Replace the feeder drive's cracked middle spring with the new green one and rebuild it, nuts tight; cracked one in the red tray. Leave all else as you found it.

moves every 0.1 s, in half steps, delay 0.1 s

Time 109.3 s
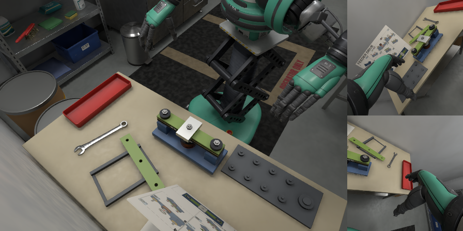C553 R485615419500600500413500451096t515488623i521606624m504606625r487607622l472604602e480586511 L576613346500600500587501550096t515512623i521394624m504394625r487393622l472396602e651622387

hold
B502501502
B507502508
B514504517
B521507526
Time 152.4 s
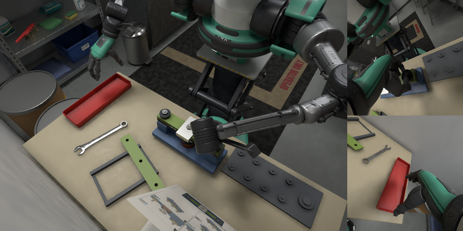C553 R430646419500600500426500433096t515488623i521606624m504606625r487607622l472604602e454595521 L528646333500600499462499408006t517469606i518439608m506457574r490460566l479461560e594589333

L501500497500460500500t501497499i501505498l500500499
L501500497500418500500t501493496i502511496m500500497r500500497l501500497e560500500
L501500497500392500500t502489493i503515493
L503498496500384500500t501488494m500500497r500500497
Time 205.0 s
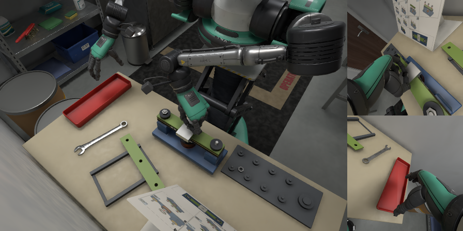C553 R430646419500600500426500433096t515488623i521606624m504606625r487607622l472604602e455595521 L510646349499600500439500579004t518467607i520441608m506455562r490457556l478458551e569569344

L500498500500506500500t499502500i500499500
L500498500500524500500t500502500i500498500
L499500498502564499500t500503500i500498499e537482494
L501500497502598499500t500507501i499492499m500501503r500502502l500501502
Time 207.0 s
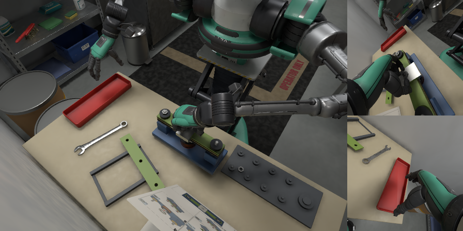C553 R430646419500600500426500433096t515488623i521606624m504606625r487607622l472604602e455595521 L509646348501600500571499430016t517475607i517431608m506457574r490460566l479461560e608592333

L499498503500616500500
L499498503500616500500e391504507
L500500504500616500500e397492516
L501500502497604499500
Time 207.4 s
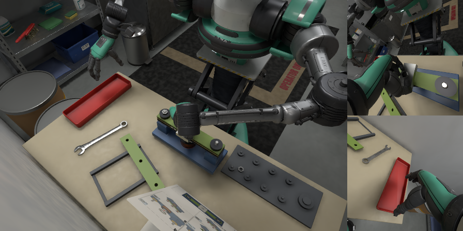C553 R430646419500600500426500433096t515488623i521606624m504606625r487607622l472604602e455595521 L508646349500600501485501401016t517475607i517431608m506457574r490460566l479461560e583595334

L500500500497562499500
hold
hold
L504500498497500499500
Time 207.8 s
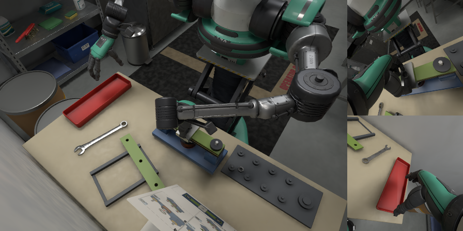C553 R430646419500600500426500433096t515488623i521606624m504606625r487607622l472604602e455595521 L508646349500600500459500409016t517475607i517431608m506457574r490460566l479461560e576595335

hold
Lt500496500i500504500
L500498500500498500500t501495500i501505500
Li501505500
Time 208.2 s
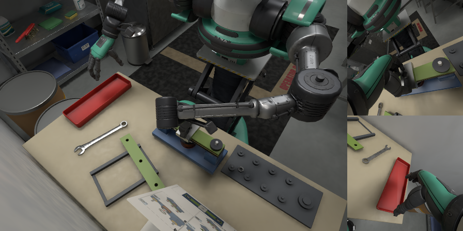C553 R430646419500600500426500433096t515488623i521606624m504606625r487607622l472604602e455595521 L509646349500600500459500409012t517472607i517434608m506457574r490460566l479461560e576595335

L500500500500498500500t500497500i500505500
L500500500500496500500i500505500
Lt500499500i501505500e500490500
L500500500500498500500t500498500i500503500
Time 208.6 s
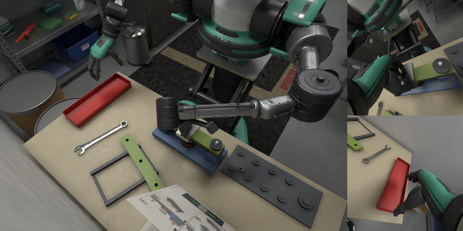C553 R430646419500600500426500433096t515488623i521606624m504606625r487607622l472604602e455595521 L509646349501600500461500408006t517469607i518439608m506457574r490460566l479461560e576594335

L500500500498498501500t500497500i500500499
L501500497500484500500t500497498i500504498l500500499
L501500497500442500500t501492495i502509495m500500497r500500497l500500498
L501500497500404500500t502488493i503514492l501500497e583504483
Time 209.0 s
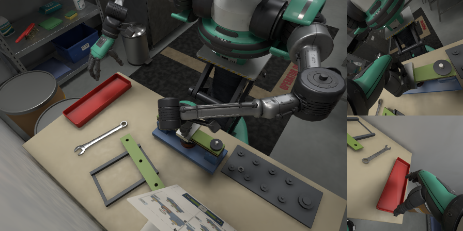C553 R430646419500600500426500433096t515488623i521606624m504606625r487607622l472604602e455595521 L508646349501600500470500405005t517468606i518439608m507457574r490460566l479461559e577593335

L501498497500386500500m500500497
L503498496500384500500t501487494i502515492m500500497r500500497l501499497e608490493
L503498496500382500500m500500497
L504498498498384501500m500500497r500500497l500500498e599474508
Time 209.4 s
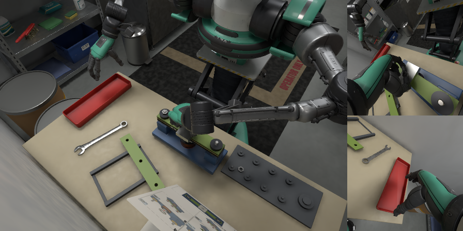C553 R430646419500600500426500433096t515488623i521606624m504606625r487607622l472604602e455595521 L508646348502600500557499418003t517467606i527442608m507457569r491460562l480460556e601592332

L504498500499392503500t503487493m500500497r499500497l500500498
L503498501501400502500e562464515
L503498501501408502500t506487493m500500497r500499497l500499498
L501498502501412502500e522458514
